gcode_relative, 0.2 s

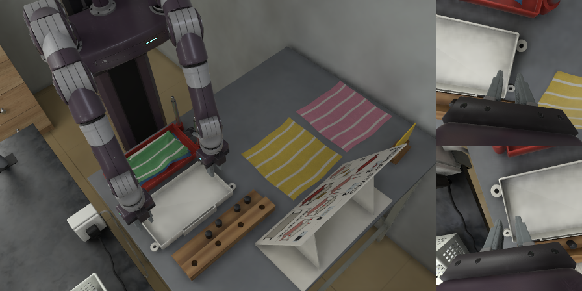R 555 -227 67, 1 1 -100, -12 99 1, 28. L 519 53 64, -1 0 -100, -13 99 0, 28. Base. Camera 1157 -249 1122, -54 27 -80, 54 84 -8

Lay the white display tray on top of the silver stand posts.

T1 G91 G1 X-0.1 Y-2.1 Z-15.0 A-0.1 B0.1 C0.2 S27.8
T2 G91 G1 X-0.1 Y2.1 Z-13.9 A0.3 B-0.3 C-0.5 S27.8
